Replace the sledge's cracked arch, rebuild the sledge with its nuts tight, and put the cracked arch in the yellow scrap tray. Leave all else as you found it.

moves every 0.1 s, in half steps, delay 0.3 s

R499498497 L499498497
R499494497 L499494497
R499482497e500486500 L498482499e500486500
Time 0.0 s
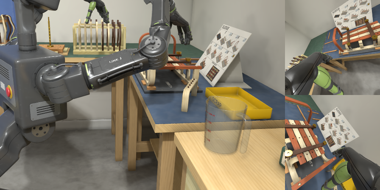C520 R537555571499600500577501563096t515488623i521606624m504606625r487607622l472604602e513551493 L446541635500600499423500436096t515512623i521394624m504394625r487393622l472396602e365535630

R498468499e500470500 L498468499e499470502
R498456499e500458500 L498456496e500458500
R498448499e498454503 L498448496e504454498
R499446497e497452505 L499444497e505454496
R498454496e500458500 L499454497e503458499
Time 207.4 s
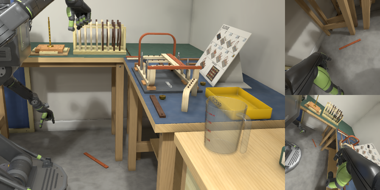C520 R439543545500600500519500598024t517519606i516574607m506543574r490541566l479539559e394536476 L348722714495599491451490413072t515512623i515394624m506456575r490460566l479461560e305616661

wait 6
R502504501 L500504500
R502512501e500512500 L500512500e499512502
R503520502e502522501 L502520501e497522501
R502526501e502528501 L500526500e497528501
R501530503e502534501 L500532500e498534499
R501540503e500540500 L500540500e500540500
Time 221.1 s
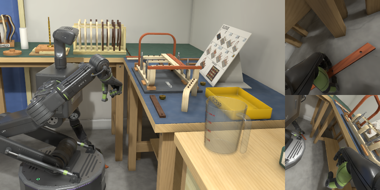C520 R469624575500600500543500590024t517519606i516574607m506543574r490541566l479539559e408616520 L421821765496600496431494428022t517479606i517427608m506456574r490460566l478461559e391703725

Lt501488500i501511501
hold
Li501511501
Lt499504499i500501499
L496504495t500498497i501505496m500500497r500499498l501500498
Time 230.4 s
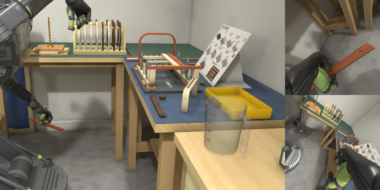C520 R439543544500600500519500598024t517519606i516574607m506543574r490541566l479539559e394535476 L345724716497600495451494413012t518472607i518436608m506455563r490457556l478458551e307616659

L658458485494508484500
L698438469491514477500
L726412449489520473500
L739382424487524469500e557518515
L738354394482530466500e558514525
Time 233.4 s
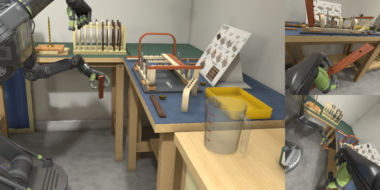C520 R440543544499600500519500598024t517519606i516574607m506543574r490541566l479539559e394535476 L451630635523572434403512479012t518472607i518436608m506455563r490457556l478458551e345621678

L515468489504508501500e541490521
L515462486504510501500t499489495e546486522
L515458486506512502500e553482525
L516454484508514503500e560476526
L516450484508514503500e563470529
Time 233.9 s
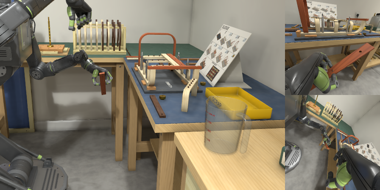C520 R440543544499600500519500598024t517519606i516574607m506543574r490541566l479539559e394535476 L455623632517575436402511487012t518472607i518436608m506455563r490457556l478458551e355619682

L515446486509516501500e565464533
L512446489510516500500e564458534
L511442491512516501500e566450535
L509438494513516502500e567442536
L506436499513516502500e563434539
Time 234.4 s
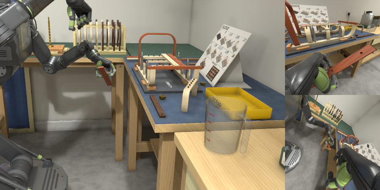C520 R440543544499600500519500598024t517519606i516574607m506543574r490541566l479539559e394535476 L459610627508580441401510501012t517472607i518435608m506455563r490457556l478458551e372610690

L504434505514514500500e557426541
L503432514517512500500e551418542
L499430523517510500500e543412544
L497430532519506501500e532408546
L495430543520502499500e522402546
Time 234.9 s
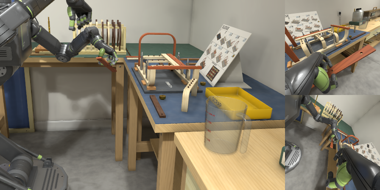C520 R440543544499600500519500598024t517519606i516574607m506543574r490541566l479539559e394535476 L461593628500588452402508516012t517472607i518435608m506455563r490457556l478458551e389591701

L491428552520496499500e509400547
L488428557519492501500e498402545
L485430560517490500500e491404538
L481432562517486500500e481414535
L477434562516484501500e474416531
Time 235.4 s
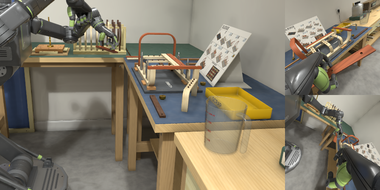C520 R440543544499600500519500598024t517519606i516574607m506543574r490541566l479539559e394535476 L460576639499595468402505517012t517472607i518435608m506455563r490457556l478458551e394570711

Re496494499 L474436560515484503500e473422525
L472440558515482503500e471430521
Re506506502 L470446555513482502500e470440516
L470444550512484501500e469440513
L471454546511484502500e473450508
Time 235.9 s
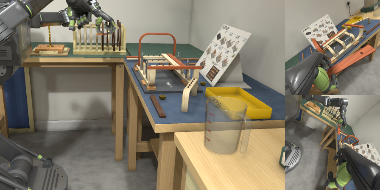C520 R440543544499600500519500598024t517519606i516574607m506543574r490541566l479539559e394534475 L454559656502598482400502504012t517472607i518435608m506455563r490457556l478458551e388546721

L471456543511484502500e473458508
L468460539509484504500e474460506
L469464535508486503500e476464503
L472468530508488503500e478472504
L476474525506490502500e482478502
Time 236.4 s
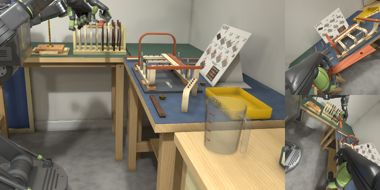C520 R440543544499600500519500598024t517519606i516574607m506543574r490541566l479539559e394535476 L446545670502600494401501487012t517472607i518435608m506455563r490457556l478458551e378530725

L481476521506492502500e484480501
L481482516503494502500e487484501
L485486511503494502500e489488502
L490492508
L495494504
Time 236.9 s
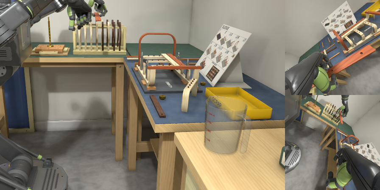C520 R440543544499600500519500598024t517519606i516574607m506543574r490541566l479539559e394535476 L440539676500600499402500478012t517472607i518435608m506455563r490457556l478458551e374525725

hold
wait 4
L497498498
hold
hold
hold
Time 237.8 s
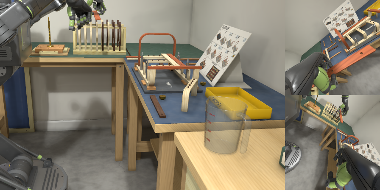C520 R440543544499600500519500598024t517519606i516574607m506543574r490541566l479539559e394535476 L439538678499600500403499476012t517472607i518435608m506455563r490457556l478458551e372523725

B502500500
B509500500
B518500500
Lt501489495i502513493 B529500500
B538500500
B546501500
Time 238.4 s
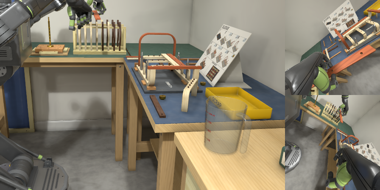C520 R441542544500600500519500598024t517519606i516574607m506543574r490541566l479539559e398535476 L440537678500600500403500476012t517472607i518435608m506455563r490457556l478458551e376523726

B552501500
B555500500
B558500500
B559500500
B558500500
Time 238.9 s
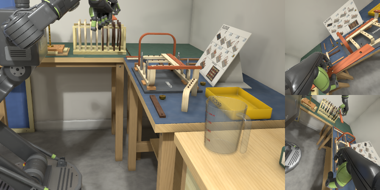C520 R466543549499600500519500598024t517519606i516574607m506543574r490541566l479539559e423535480 L464538682499600500403499476012t518472607i517436608m506455563r490457556l478458551e401523730

B556500500
B551500500
B545500500
B537501500
B528501500
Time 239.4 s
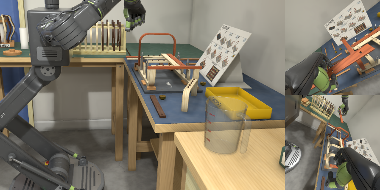C520 R497543553499600500519500598024t517519606i516574607m506543574r490541566l479539559e454535485 L496538687499600500403499476012t518472607i517436608m506455563r490457556l478458551e432523735

B518500500
B508500500
hold
hold
hold
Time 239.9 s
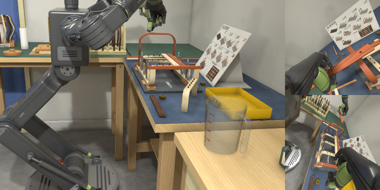C520 R513543556499600500519500598024t517519606i516574607m506543574r490541566l479539559e467535487 L512538690499600500403499476012t518472607i517436608m506455563r490457556l478458551e445523737

hold
hold
hold
hold
hold
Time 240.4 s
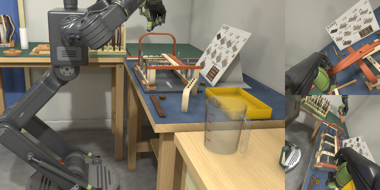C520 R512543556499600500519500598024t517519606i516574607m506543574r490541566l479539559e467535488 L511538689499600500403499476012t518472607i517436608m506455563r490457556l478458551e445523737

L495512511500518500500
L496528524499538502500
L492540536496554502500
L493546542496562502500
L495552543497566501500
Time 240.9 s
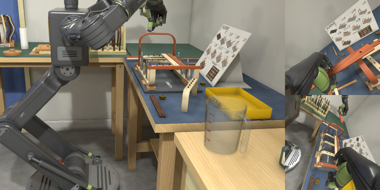C520 R513543556499600500519500598024t517519606i516574607m506543574r490541566l479539559e467535488 L511540691499600500401499486012t518472607i517436608m506455563r490457556l478458551e442527740

L499556540499566502500
L503564538499562502500
L507570536499558502500
L511576537501558503500
L514576536501556503500e519514496
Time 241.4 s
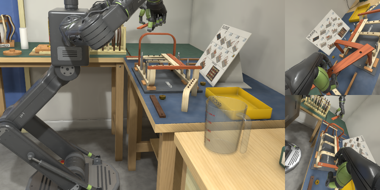C520 R512542556499600500519500598024t517519606i516574607m506543574r490541566l479539559e467535488 L510554701496600499410497543012t518472607i517436608m506455563r490457556l478458551e431538745

L515578535501554503500e528514495
L515580535501554503500e537518492
L515582532502552504500e545520487
L515582532502550501500
L514584529502546501500
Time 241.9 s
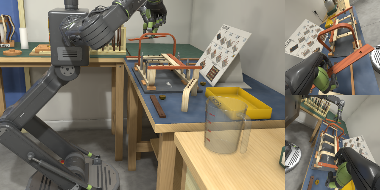C520 R513543556499600500519500598024t517519606i516574607m506543574r490541566l479539559e467535488 L514573710493600501440495580012t518472607i517436608m506455563r490457556l478458551e434543744

L510586524502540501500
L504574515503526499500
L500560507503512499500
L499542502
L498528499
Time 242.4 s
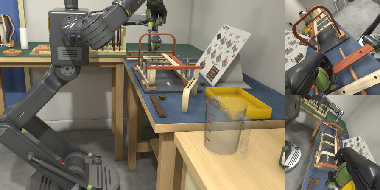C520 R513543556499600500519500598024t517519606i516574607m506543574r490541566l479539559e467535487 L518597719491600505480494598012t518472607i517436608m506455563r490457556l478458551e447550740

L500514500
hold
hold
hold
Lt500494498i501507497
